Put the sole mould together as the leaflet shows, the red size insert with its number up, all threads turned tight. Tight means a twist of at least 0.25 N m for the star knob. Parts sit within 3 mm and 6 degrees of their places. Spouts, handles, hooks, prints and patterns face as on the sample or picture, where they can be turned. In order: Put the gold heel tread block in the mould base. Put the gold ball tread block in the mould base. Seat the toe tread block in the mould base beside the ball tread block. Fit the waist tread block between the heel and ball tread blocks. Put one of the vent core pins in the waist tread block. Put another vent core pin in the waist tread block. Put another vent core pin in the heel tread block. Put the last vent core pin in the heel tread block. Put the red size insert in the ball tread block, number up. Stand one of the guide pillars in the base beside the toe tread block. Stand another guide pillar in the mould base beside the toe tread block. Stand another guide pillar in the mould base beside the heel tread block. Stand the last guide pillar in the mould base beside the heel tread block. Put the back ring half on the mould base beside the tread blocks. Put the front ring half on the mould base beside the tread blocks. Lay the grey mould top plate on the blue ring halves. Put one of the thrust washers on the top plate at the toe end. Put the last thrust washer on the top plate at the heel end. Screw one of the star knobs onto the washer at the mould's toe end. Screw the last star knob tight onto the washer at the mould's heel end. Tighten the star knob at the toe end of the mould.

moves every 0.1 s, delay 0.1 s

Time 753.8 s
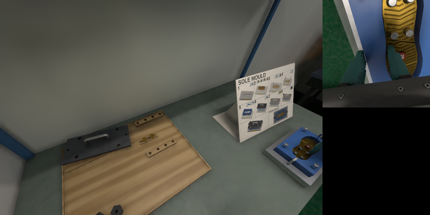C542 R663624311500600500452500588045e651546228 E465542

R499498499
R499491499
R499482500500500500483e502486499
R492474501500497500500
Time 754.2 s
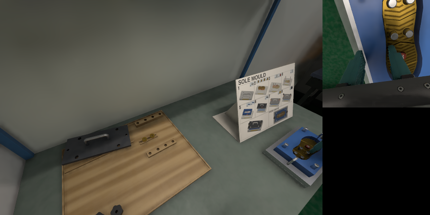C542 R663623311500600500452500588045e651545227 E465542

R481469502500492500500
R464472503500486500500
R449478505500480500500
R441486505500477500500e501489508
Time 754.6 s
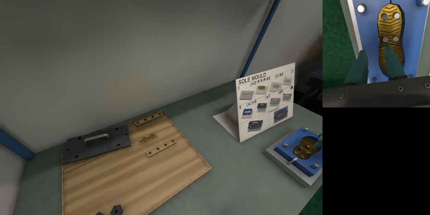C542 R654611311500600500442500582029e652538226 E465542

R438493506500476501500
R436498506499475501500
R436500506499475501500
R436501505500476500500
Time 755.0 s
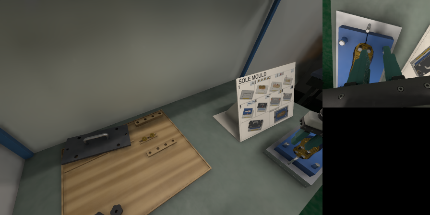C542 R628606314500600500417500556028e652534232 E465542

R437501505500476500500e497502535
R436501506500476501500e495502540
R437501506500477501500e491504546
R437501505500477500500e488506549
